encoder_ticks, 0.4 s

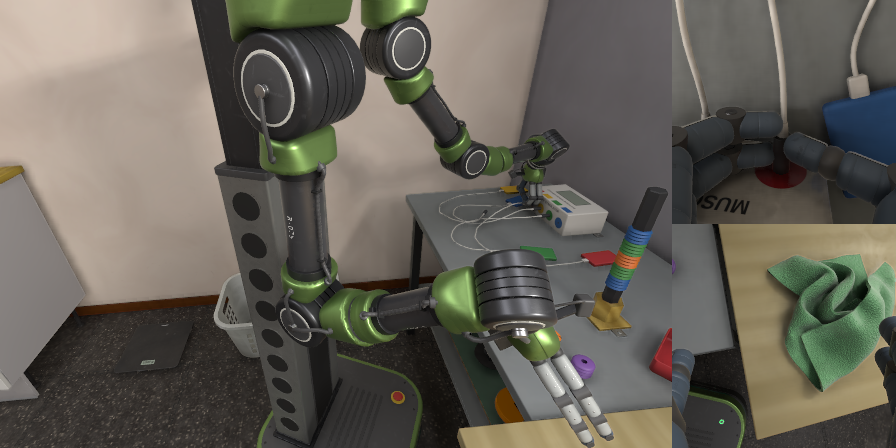R joints 13 -9 136 44 -115 66, 447 -215 173, 55 1 -84, 33 -92 20, 126, tips 0 -75 146, 12 74 147, -12 74 147. L joints 45 33 59 -32 -83 -110, 464 669 26, 1 -13 -99, -41 90 -12, 2, tips 0 9 125, 12 -9 130, -12 -12 131. Torso joints 592. Base. Camera 297 -621 639, -35 79 -50, 92 38 -5
2199,1944,3599,2550,745,2803,126,0,-75,146,12,74,147,-12,74,147,2564,2425,2725,1689,1107,792,2,0,9,125,12,-9,130,-12,-12,131,592,0,0,2048

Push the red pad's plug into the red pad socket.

2199,1945,3599,2550,745,2804,126,0,-75,146,12,74,147,-12,74,147,2566,2406,2780,1689,1070,779,40,0,30,130,12,-26,130,-12,-28,130,592,0,0,2048
